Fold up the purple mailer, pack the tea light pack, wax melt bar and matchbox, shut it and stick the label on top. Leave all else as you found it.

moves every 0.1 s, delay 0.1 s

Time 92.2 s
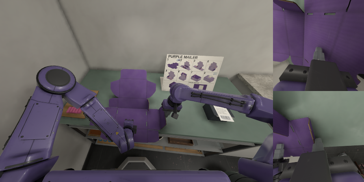C548 R547635316494600496600506494000e620563274 L490650312507572569493570429000e434553305 E500549

R512487500504500495500 L501504500
R505496501 L501489500
L501473500
L501471501
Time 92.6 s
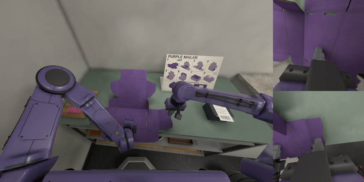C548 R551631316500600500600500494000e622563272 L490650312506572569493569428000e433552304 E500549

L500480499
hold
L500499500
hold
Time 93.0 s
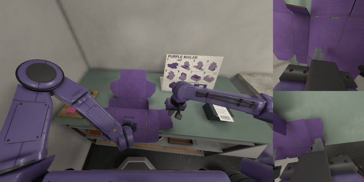C548 R551630316500600500600500494000e622563272 L490642312507573568493568427000e430546302 E500549

hold
hold
hold
hold
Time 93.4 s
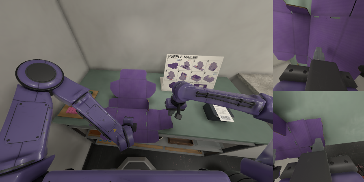C548 R551631315500600500600500494000e621563271 L490642312507573568493568427000e430546301 E500549

hold
hold
R500500499
hold
hold
